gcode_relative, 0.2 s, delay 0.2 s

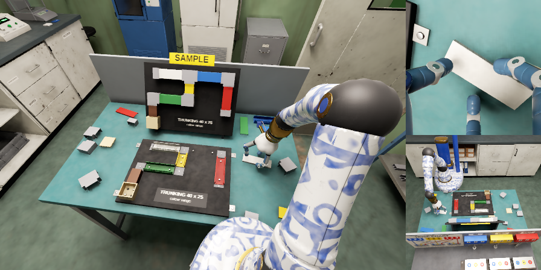R 488 -9 892, 4 22 -98, -18 -96 -22, 53, tips 0 -35 146, 30 17 146, -30 18 146. Base. Camera 17 161 1553, 65 8 -76, 12 -99 0

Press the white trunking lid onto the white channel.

G91 G1 X-0.3 Y-0.1 Z-0.8
